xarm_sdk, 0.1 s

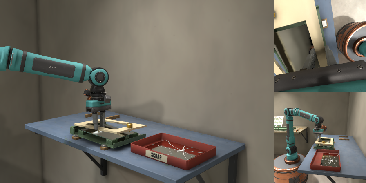R 596 -221 83, -3 -7 -100, -99 -15 4, 27. Base. Camera -182 -1445 492, 62 76 -17, 78 -63 1
arm.set_servo_cartesian([595.6, -220.7, 82.6, 177.8, -4.0, -81.4])
arm.set_gripper_position(212)
base.move(0.0, 0.0, 0.0)

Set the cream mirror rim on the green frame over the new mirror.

arm.set_servo_cartesian([595.5, -220.4, 81.4, 178.3, -4.1, -81.4])
arm.set_gripper_position(0)
base.move(0.1, 0.0, 0.0)
